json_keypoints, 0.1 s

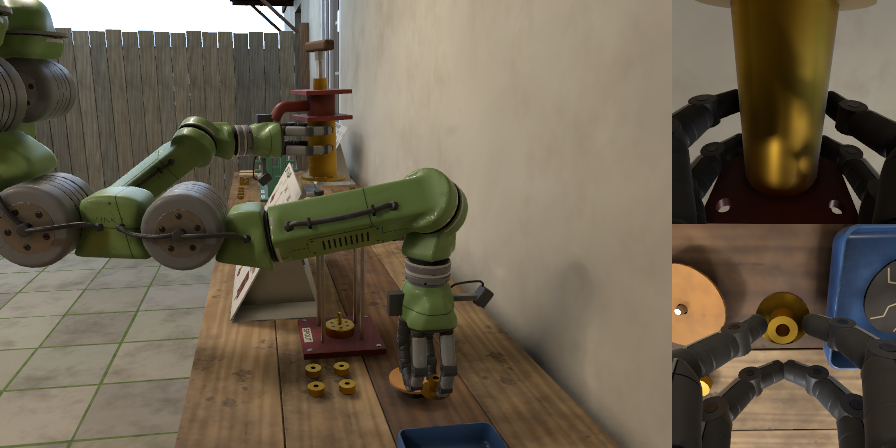R 632 -325 76, 0 0 -100, -13 -99 0, 23, tips 19 -19 147, 18 21 147, -18 5 143, -18 -6 143. L 614 151 366, 99 12 0, -12 99 1, 50, tips 19 32 146, 18 -34 146, -18 -34 146, -18 32 145. Base. Camera 323 -951 482, 27 93 -25, 96 -28 0
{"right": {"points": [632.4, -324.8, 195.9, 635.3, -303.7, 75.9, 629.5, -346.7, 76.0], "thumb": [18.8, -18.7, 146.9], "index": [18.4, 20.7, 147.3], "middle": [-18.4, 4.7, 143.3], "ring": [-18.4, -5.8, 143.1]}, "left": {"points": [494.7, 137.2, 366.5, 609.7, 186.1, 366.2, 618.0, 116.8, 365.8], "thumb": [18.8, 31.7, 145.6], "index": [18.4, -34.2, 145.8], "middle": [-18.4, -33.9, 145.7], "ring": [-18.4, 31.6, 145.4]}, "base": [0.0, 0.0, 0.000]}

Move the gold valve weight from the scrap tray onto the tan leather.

{"right": {"points": [638.2, -273.1, 196.7, 640.1, -258.6, 76.7, 636.2, -287.1, 76.7], "thumb": [18.7, 2.0, 138.0], "index": [18.4, -8.4, 134.2], "middle": [-18.4, -12.1, 133.8], "ring": [-18.4, 10.8, 134.6]}, "left": {"points": [492.9, 136.7, 371.2, 608.8, 178.2, 370.6, 615.3, 123.6, 370.4], "thumb": [18.4, -6.7, 128.4], "index": [18.4, 20.1, 117.6], "middle": [-18.4, 20.1, 117.6], "ring": [-18.4, -20.6, 116.8]}, "base": [-0.1, 0.0, 0.000]}
